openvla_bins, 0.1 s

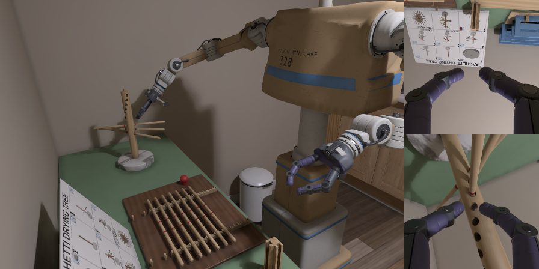R -308 -89 1289, -57 82 -4, 14 5 -99, 18, tips 0 -17 146, 0 17 146. L 224 121 627, -81 57 -11, 41 44 -80, 18, tips 0 17 146, 0 -17 146. Base. Camera 654, -5 -92 -39

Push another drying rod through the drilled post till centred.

128 127 128 128 128 128 37 128 128 128 128 128 128 128 128 128 128 128 128 37 128 128 128 128 128 128 128 128 128
